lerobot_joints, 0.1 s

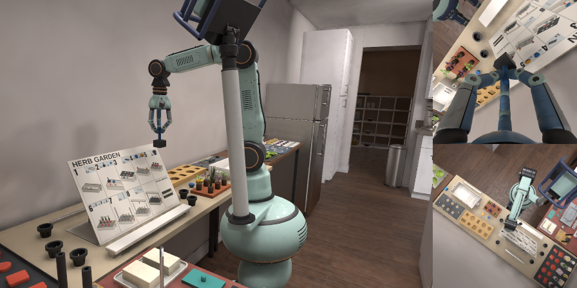R joints -16 -7 104 -2 74 -2, 355 94 340, 1 1 -100, 95 30 1, 6, tips 0 -11 146, 11 6 146, -9 5 146. Torso joints 275. Base. Camera -446 976 517, 50 -85 -19, -86 -51 3
{"j1.pos": -15.6, "j2.pos": -6.6, "j3.pos": 103.8, "j4.pos": -2.0, "j5.pos": 74.4, "j6.pos": -1.8, "grip.pos": 4, "thumb_x.pos": 0.0, "thumb_y.pos": -10.5, "thumb_z.pos": 145.8, "index_x.pos": 10.6, "index_y.pos": 6.3, "index_z.pos": 145.9, "middle_x.pos": -8.6, "middle_y.pos": 4.8, "middle_z.pos": 145.8, "t1.pos": 274.7, "forward.pos": 0.0, "left.pos": 0.0, "turn_left.pos": 0.0}

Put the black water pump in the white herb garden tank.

{"j1.pos": -13.7, "j2.pos": -12.4, "j3.pos": 116.5, "j4.pos": -1.9, "j5.pos": 68.0, "j6.pos": -3.2, "grip.pos": 2, "thumb_x.pos": 0.0, "thumb_y.pos": 4.6, "thumb_z.pos": 137.4, "index_x.pos": -9.6, "index_y.pos": -5.5, "index_z.pos": 132.4, "middle_x.pos": 11.3, "middle_y.pos": -5.4, "middle_z.pos": 131.9, "t1.pos": 274.7, "forward.pos": 0.0, "left.pos": -0.2, "turn_left.pos": 0.0}
